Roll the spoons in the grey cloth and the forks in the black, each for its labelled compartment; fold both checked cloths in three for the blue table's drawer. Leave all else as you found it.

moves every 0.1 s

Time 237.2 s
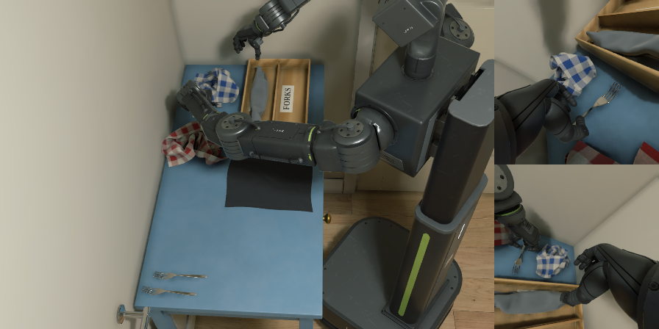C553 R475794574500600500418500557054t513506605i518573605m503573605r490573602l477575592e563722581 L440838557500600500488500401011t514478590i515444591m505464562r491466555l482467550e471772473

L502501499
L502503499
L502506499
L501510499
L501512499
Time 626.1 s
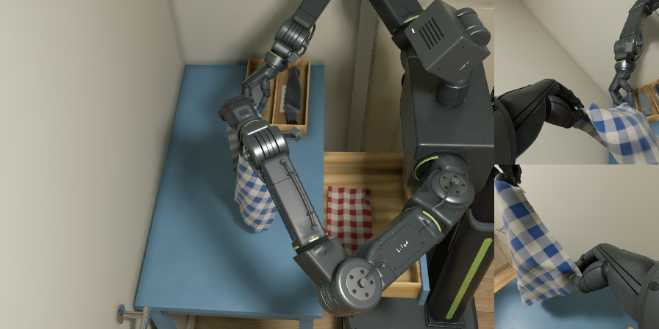C553 R483765489500580440400495494000t513538602i518549605m503548604r490545602l476547592e555716572 L475731453478584549535554423000t513462602i518452605m503453604r489457602l477455592e524740355

R499492506 L498501496498490499500
hold
R500498501
L501500500
hold
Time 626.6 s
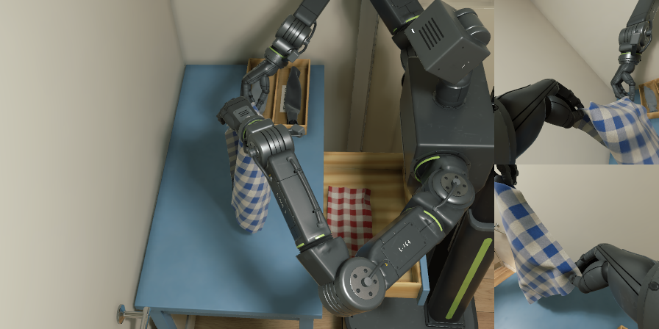C553 R483763490498582443400495496000t513538602i518549605m503548604r490545602l476547592e556715572 L474732452475585546540552425000t513462602i518452605m503453604r489457602l477455592e525738354

hold
hold
hold
hold
hold
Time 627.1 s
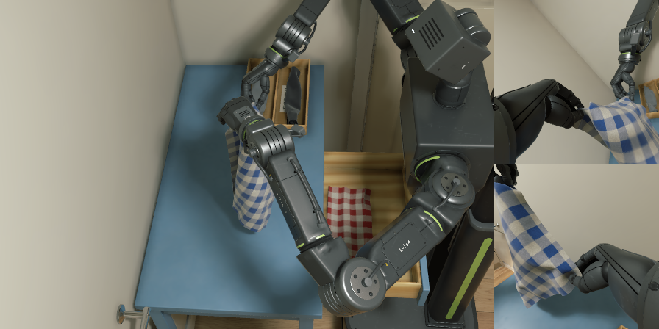C553 R483763490498582443400494496000t513538602i518549605m503548604r490545602l476547592e556715572 L475732452475585546540552425000t513462602i518452605m503453604r489457602l477455592e525738354

hold
hold
hold
hold
hold
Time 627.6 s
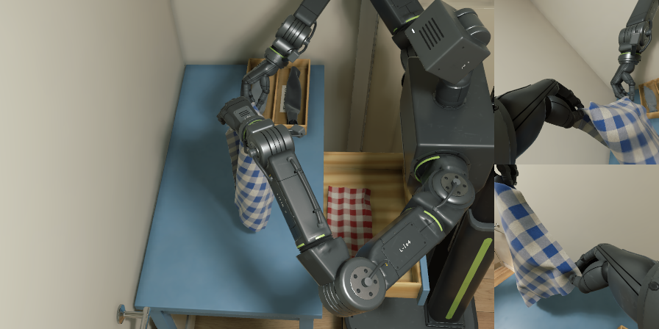C553 R483763490498582443400494496000t513538602i518549605m503548604r490545602l476547592e556715572 L475732452475585546540552425000t513462602i518452605m503453604r489457602l477455592e525738354

hold
hold
hold
hold
hold
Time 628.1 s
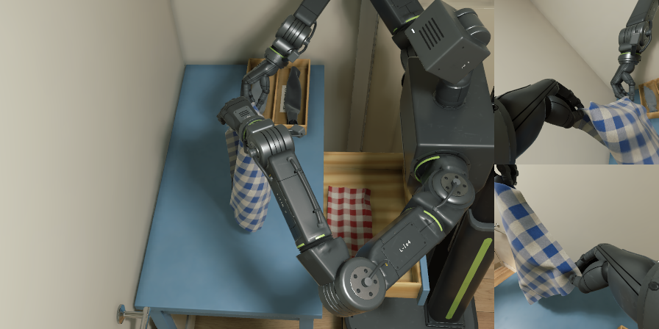C553 R483763490498582443400494496000t513538602i518549605m503548604r490545602l476547592e556715572 L475732452475585546540552425000t513462602i518452605m503453604r489457602l477455592e525738354

hold
hold
hold
hold
hold
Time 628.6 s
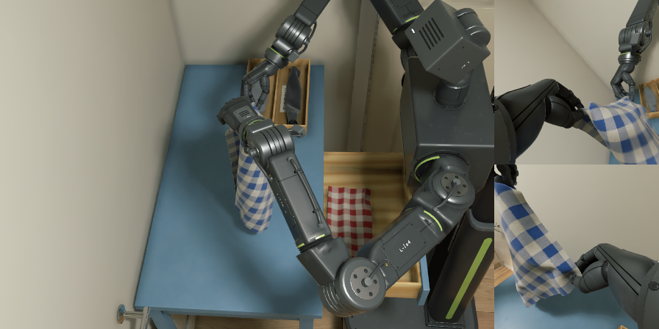C553 R483763490498582443400494496000t513538602i518549605m503548604r490545602l476547592e556715572 L475732452475585546540552425000t513462602i518452605m503453604r489457602l477455592e525738354

hold
hold
hold
hold
hold
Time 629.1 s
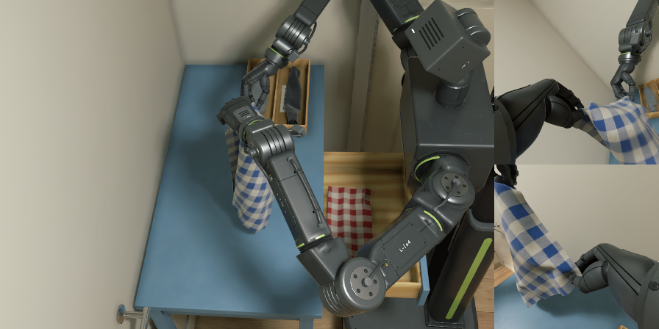C553 R483763490498582443400494496000t513538602i518549605m503548604r490545602l476547592e556715572 L475732452475585546540552425000t513462602i518452605m503453604r489457602l477455592e525738354

hold
hold
hold
hold
hold
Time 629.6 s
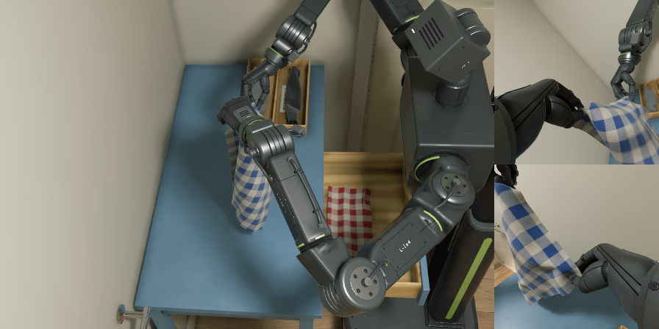C553 R483763490498582443400494496000t513538602i518549605m503548604r490545602l476547592e556715572 L475732452475585546540552425000t513462602i518452605m503453604r489457602l477455592e525738354

hold
hold
hold
hold
hold
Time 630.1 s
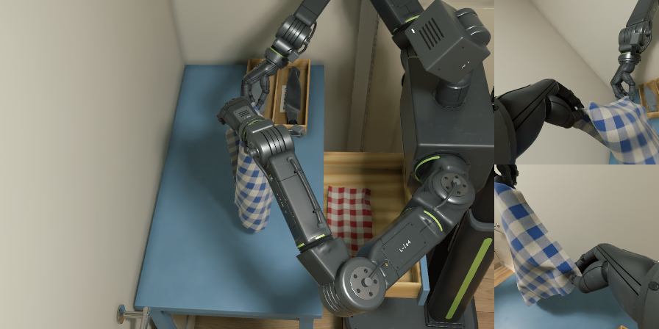C553 R483763490498582443400494496000t513538602i518549605m503548604r490545602l476547592e556715572 L475732452475585546540552425000t513462602i518452605m503453604r489457602l477455592e525738354

hold
hold
hold
hold
hold
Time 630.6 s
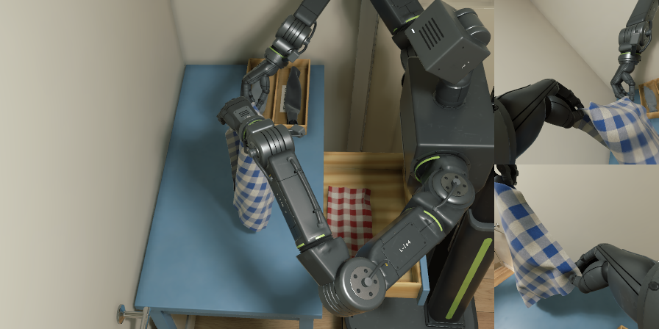C553 R483763490498582443400494496000t513538602i518549605m503548604r490545602l476547592e556715572 L475732452475585546540552425000t513462602i518452605m503453604r489457602l477455592e525738354

hold
hold
hold
R500496502503501501500 L500500498499495499500
R499492505506503502500e500497499 L499502496497490499500
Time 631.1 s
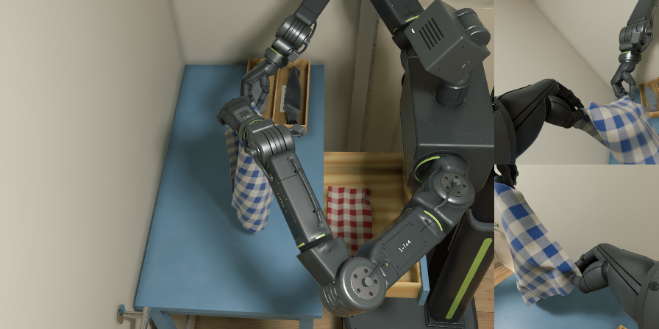C553 R482763490497583444400494497000t513538602i518549605m503548604r490545602l476547592e556715572 L474732452475586545542552426000t513462602i518452605m503453604r489457602l477455592e526738354

R498489507508504502500e500497498 L497503494497486498500
R498488507508504502500e499498498 L497503493496485498500
R496487507508504502500e498497497 L496504493496485497500
R495487506509504502500e497496496 L496503494496485498500
R494487506509504502500e496495495 L495504494497485497500
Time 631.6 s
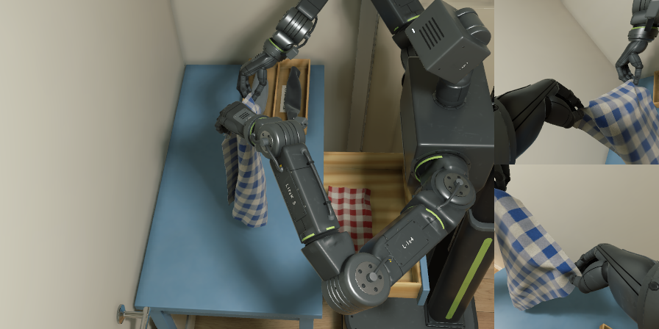C553 R480758494492589455400491502000t513538602i518549605m503548604r490545602l476547592e556714571 L472734449469589534559546434000t513462602i518452605m503453604r489457602l477455592e527734354

R494487506509504501500e496494494 L495503494497485497500
R494487506509504501500 L495504493497486497500
R493486505509505501500 L495504494496486497500
R493486505509505502500 L495505494497485497500
R492486504509505502500 L494504495497485496500
